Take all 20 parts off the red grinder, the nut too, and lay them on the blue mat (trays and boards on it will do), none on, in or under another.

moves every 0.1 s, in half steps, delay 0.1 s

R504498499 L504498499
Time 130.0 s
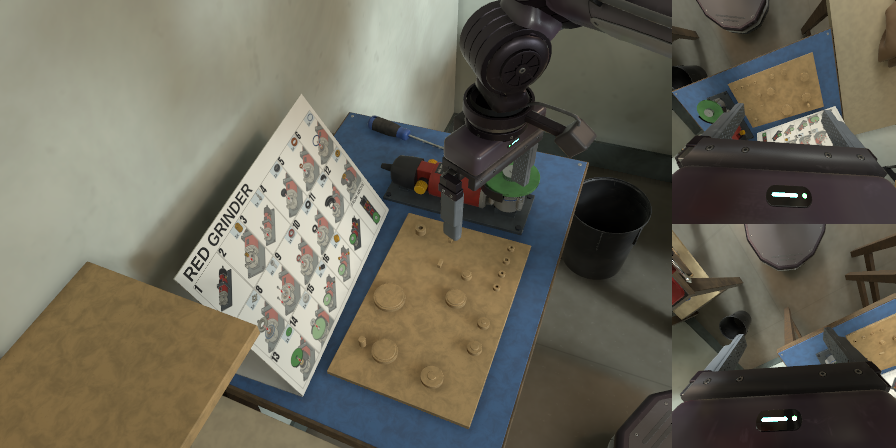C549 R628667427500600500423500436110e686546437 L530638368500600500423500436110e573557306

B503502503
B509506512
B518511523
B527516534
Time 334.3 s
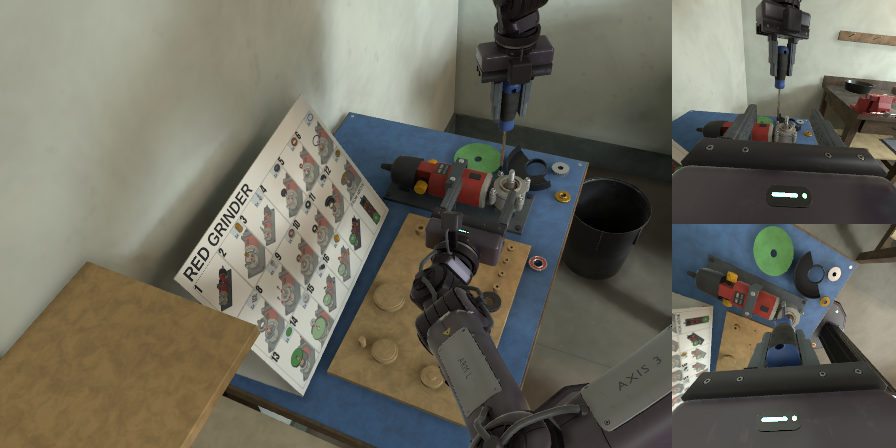C549 R555672451499600494599500483032e619581486 L540678414543500590590500457075e527633286

R502500500500616500500
R500498500500616500500
R502498500500612500500e496504499
R502502500500584500500
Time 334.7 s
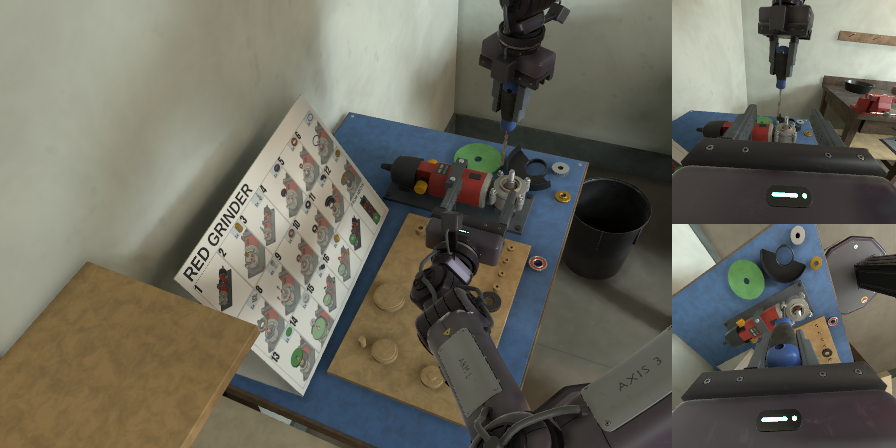C549 R555672451495600497549500413032e621583487 L540678414543500590590500457075e527633286

R501506498500550500500
R501508498500524500500
R502508500500498500500
R503506497500452500500
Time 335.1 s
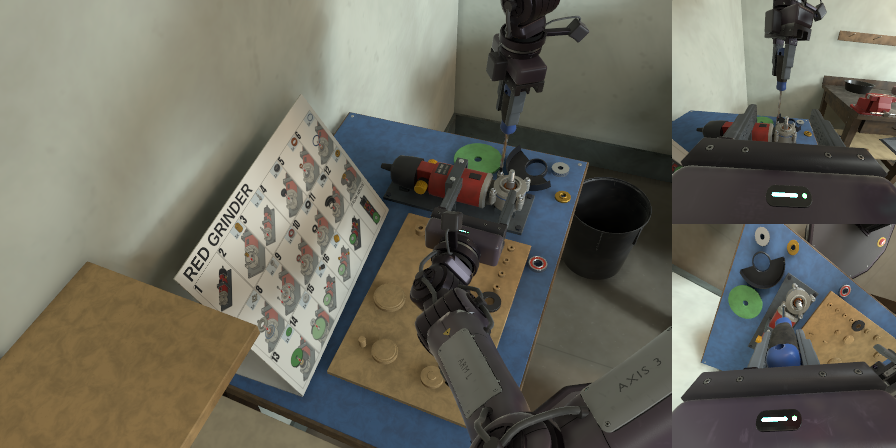C549 R555673451494600499518500402032e620584487 L540678414543500590590500457075e527633286

R503506497500408500500
R503506497500386500500e491494496
R504506499500382500500
R504506499500382500500
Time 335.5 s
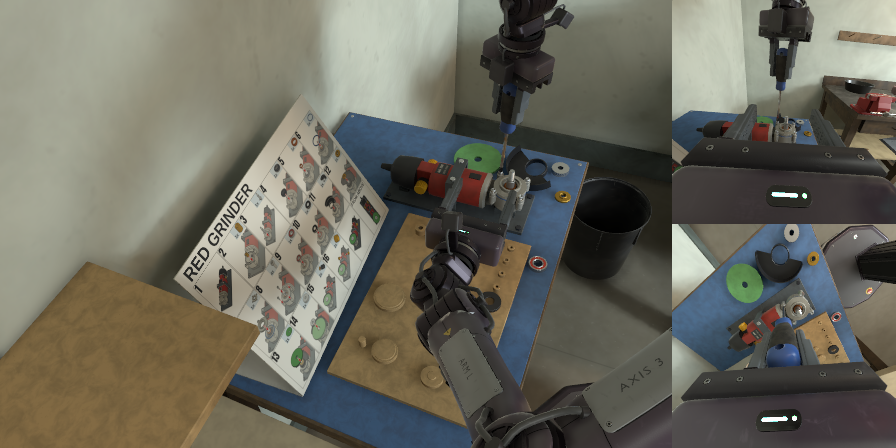C549 R555673451496600496576500435032e620583486 L540678414543500590590500457075e527633287

R504506499500382500500e482484492
R504506499500382500500
R504506499500382502500
R506506499500382502500
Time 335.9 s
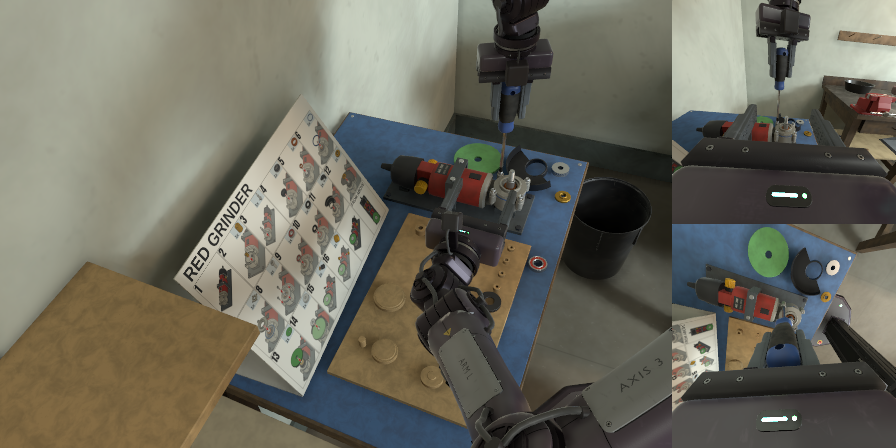C549 R555673451501600494599500517032e617579485 L540678414543500590590500457075e527633286

R504506499500382502500e479482491
R504506501500382502500
R502506501500380500500
R502506501500382500500
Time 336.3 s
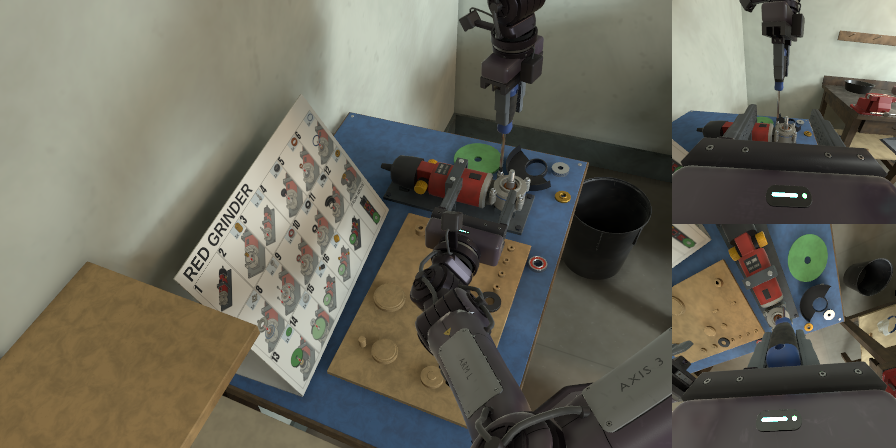C549 R556673451505600497550500587032e613575483 L540678414543500590590500457075e527633287

R502506501498382500500
R502506501498382500500
R502506500499382502500
R502506500499382502500e491482490
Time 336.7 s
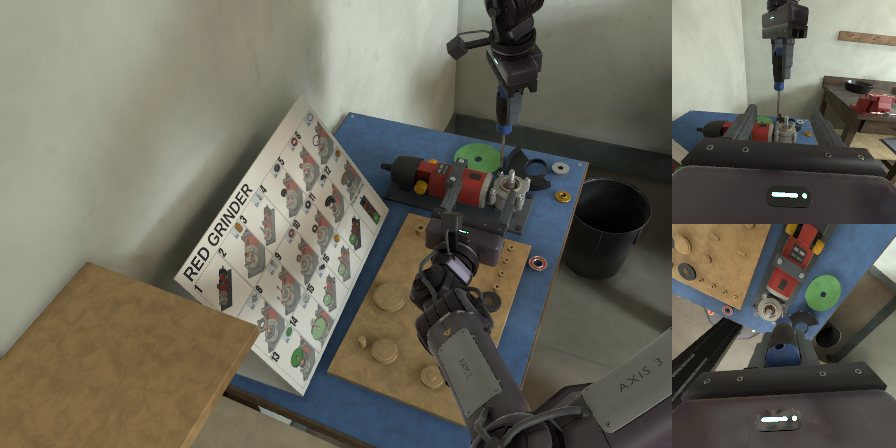C549 R556673452506600502465500594032e611573481 L540678414543500590590500457075e527633287

R500506500498382500500
R500506500498382500500e500496498
R500506498498380500500e506514507
R501506498498382500500
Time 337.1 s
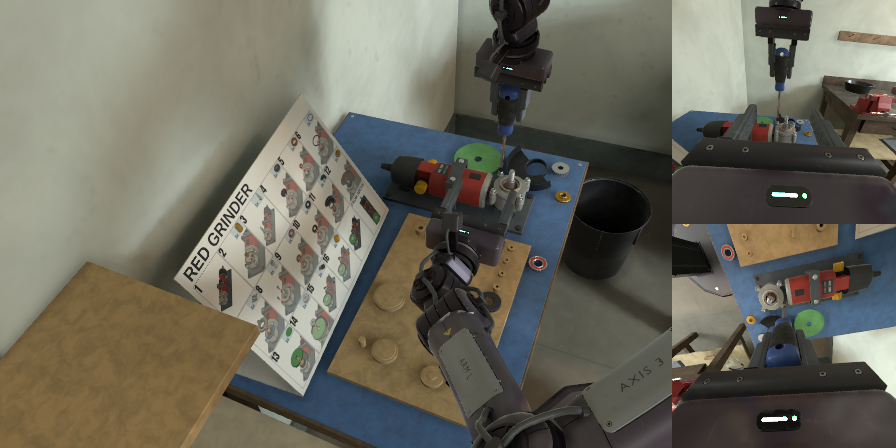C549 R555673452502600506405500532032e611571481 L540678414543499590590500457075e527633287

R501506498498390500500
R501506498498430500500
hold
hold
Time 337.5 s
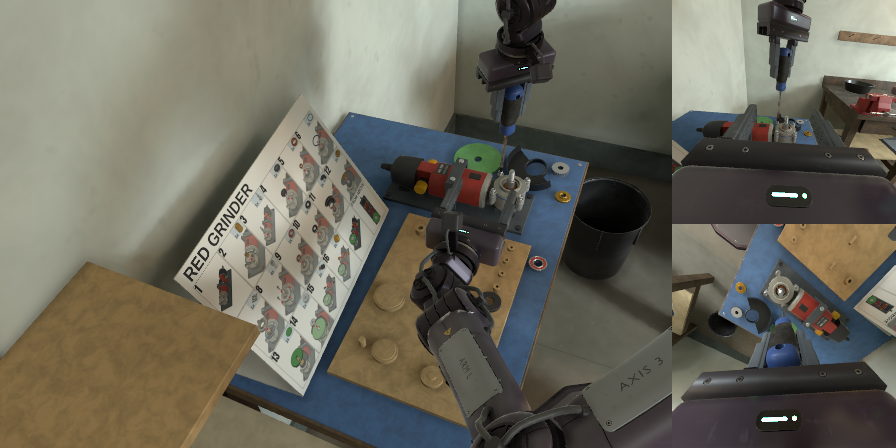C549 R555673452498600506405500470032e613570481 L540678414543500590590500457075e527633287

hold
R504498499498524500500
R504492499498556500500
R503490497500586500500
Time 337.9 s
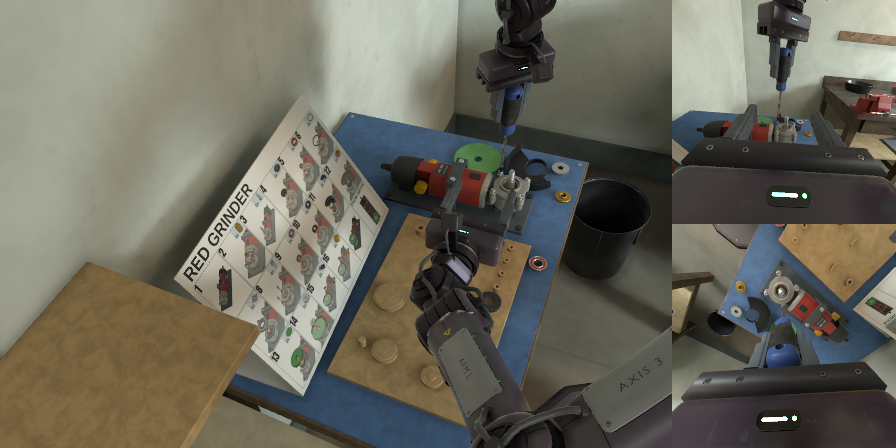C549 R555673452499600506403500477032e613571481 L540678414543500590590500457075e527633287

R505494497500606500500
R505496497500614500500
R503498497500616500500
R501498498500616500500e494512501
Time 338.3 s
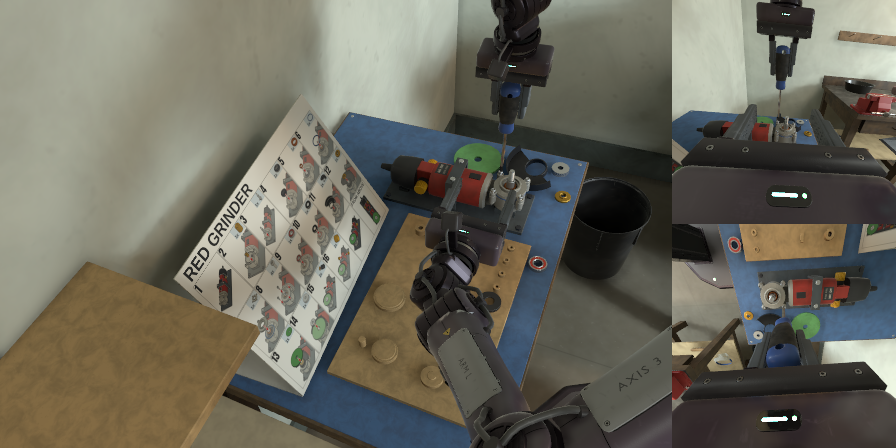C549 R556672452504600504419500559032e612575483 L540678414543500590590500457075e527633286

R501498498500618500500
R501498498500618500500
R503500497500616500500e503512503
R503498497502616500500
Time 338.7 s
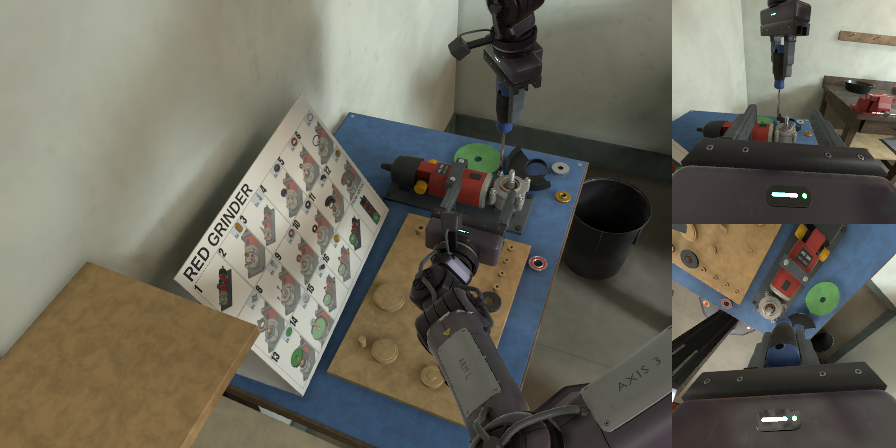C549 R556672451506600499496501600032e614578484 L540678414543500590590500457075e527633286

R501498498502618500500e507500502
R501500498500618500500
R499498496500616500500e512506505
R501498496500616500500
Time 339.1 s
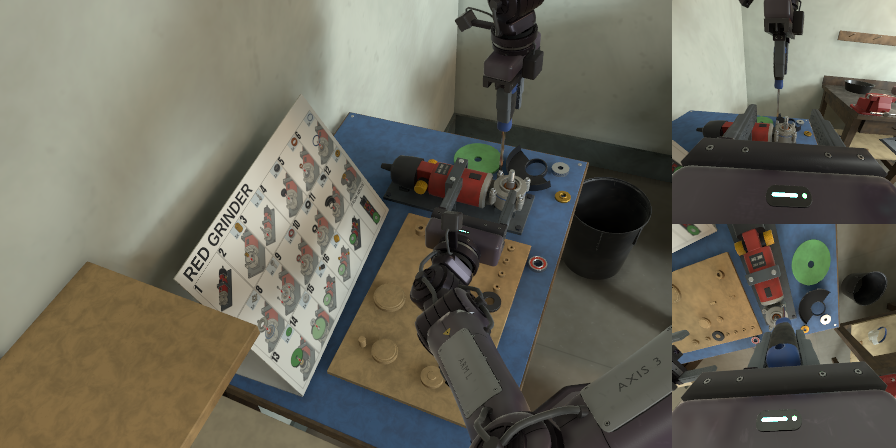C549 R556672451504600495575501566032e616579485 L540678414543500590590500457075e527633286

R501498498500616500500
R502498500500618500500
R500498498500618500500e505512503
R500498498502616500500
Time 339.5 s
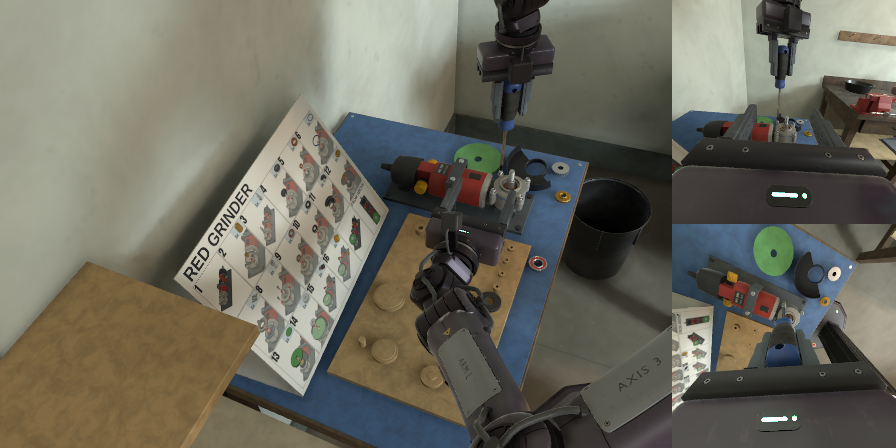C549 R555672451498600494598501483032e620582486 L540678414543500590590500457075e527633286

R500498498500616500500e500506500
R500500500500618500500e498494499
R500498500500612500500e495488497
R502502500500584500500
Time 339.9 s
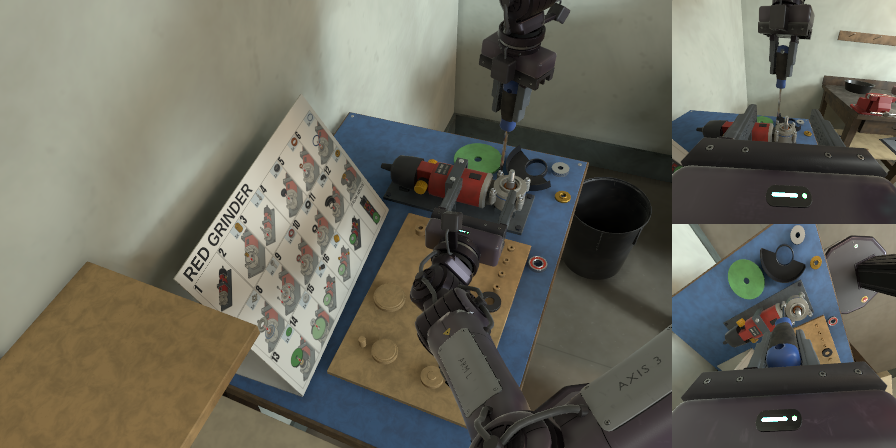C549 R555672451495600498549501413032e621582486 L540678414543500590590500457075e527633286

R504506499500550500500
R501506498500522500500
R502508500500498500500
R504506499500452500500
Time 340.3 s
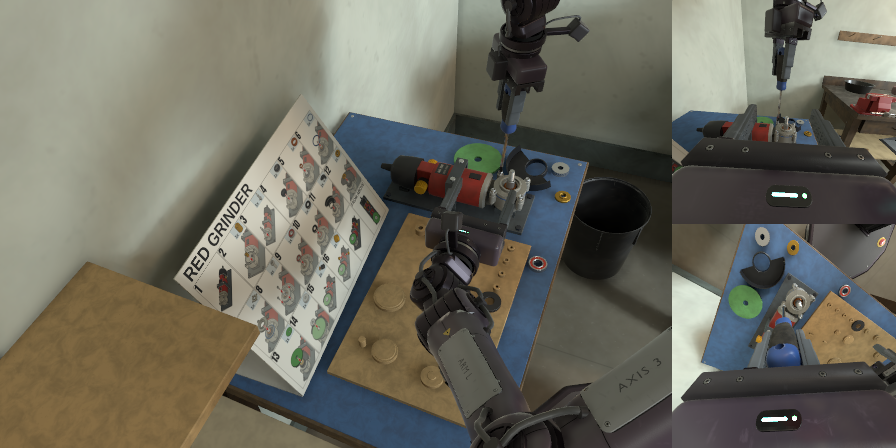C549 R555673451494600499518500402032e620583486 L540678414543500590590500457075e527633286

R503506497500408500500e493494498
R503506497500388500500
R504506499500382500500
R504506499500380500500e486486493
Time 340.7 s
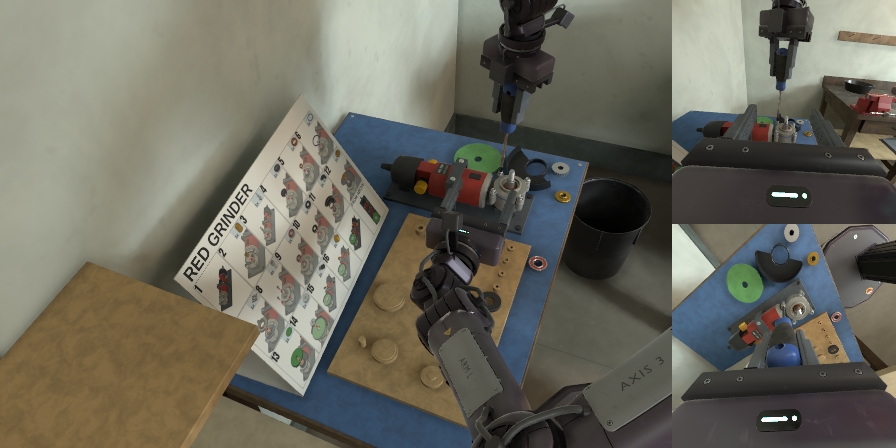C549 R555673451496600496576500434032e620581486 L540678414543500590590500457075e527633287

R504506499500382500500
R504506499500382500500
R504506499500382502500
R504506499500382502500
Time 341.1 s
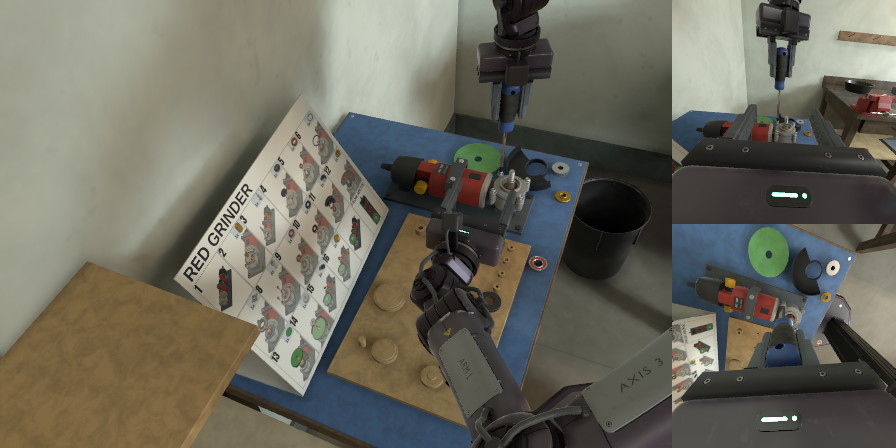C549 R555673451501600494599500517032e617578485 L540678414543500590590500457075e527633287

R504506499500382502500
R504506499500382502500
R502506501498382500500e481482490
R502506501498382500500
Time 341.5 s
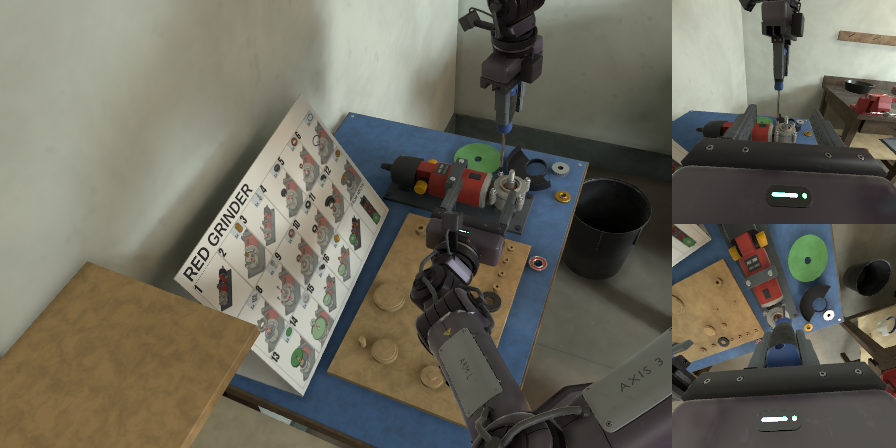C549 R556673451505600497549500587032e613575483 L540678414543500590590500457075e527633287

R502506500499382502500
R502506500499382502500e487482489
R502506500498382500500
R500506500498382500500e496502499
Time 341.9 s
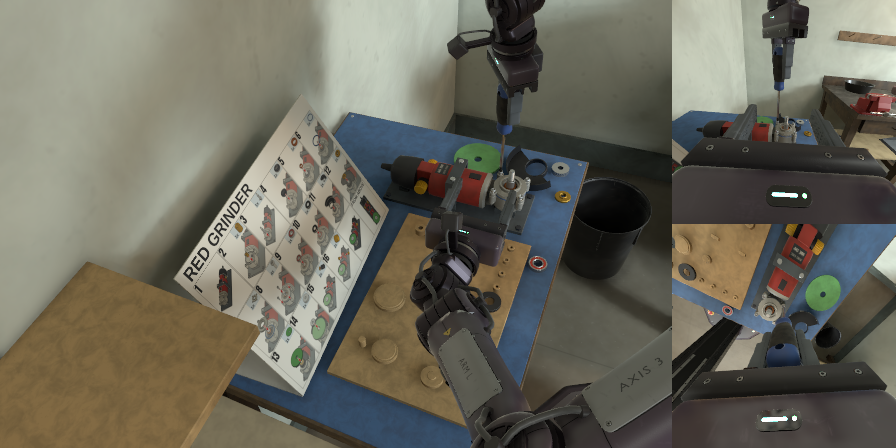C549 R556673452506600502464500593032e610570480 L540678414543500590590500457075e527633287

R500506500498382500500
R502506500498382500500
R501506498498382500500
R501506498498382500500e505502503
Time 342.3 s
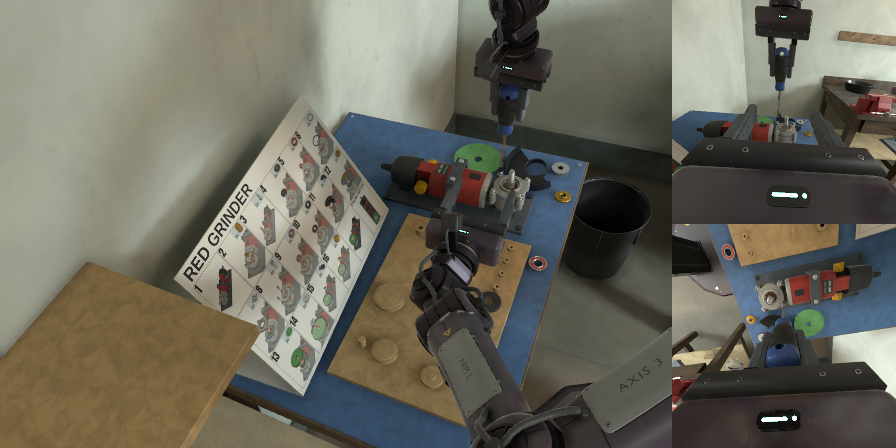C549 R555673452502600506405500532032e611569480 L540678414543500590590500457075e527633286

R501506498498390500500e511518510
R501506498498432499500
R501506498498474499500
R503506497
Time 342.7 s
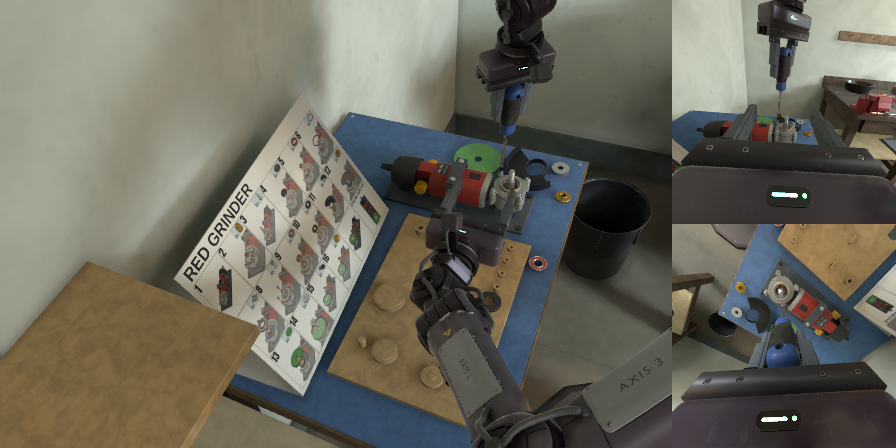C549 R555673452499600506405501470032e613571481 L540678414543500590590500457075e527633287

hold
R503504497498504500500
R504498499498526500500
R504492499498554500500
